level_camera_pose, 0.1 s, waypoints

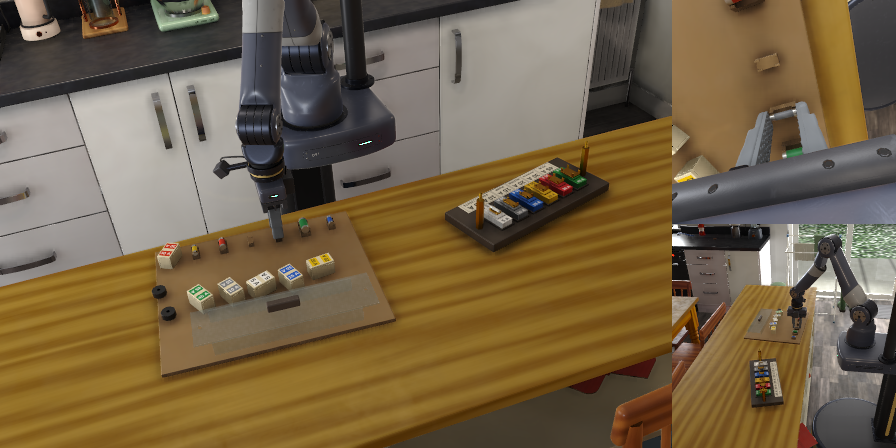R -190 788 1102, -1 100 0, -24 0 97, 28. Base. Camera 823, -5 58 81, 100 9 0
R452697525499600500476500597028 B500500500

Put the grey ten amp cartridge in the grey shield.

R460690526500600500476500597000 B501500500
